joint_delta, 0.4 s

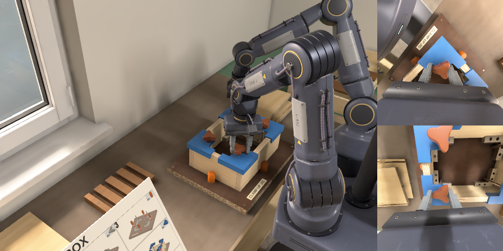R joints -5 34 19 98 -33 62 -142, 456 -99 143, 0 0 -100, -6 100 0, 39. L joints -52 22 -28 121 -10 48 162, 337 88 141, 0 0 -100, 77 64 0, 39. Torso joints 465. Base. Camera -67 907 908, 48 -64 -60, -80 -60 1

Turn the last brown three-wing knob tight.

R428488402507555474847485 L575484585504456506148485 B500500500
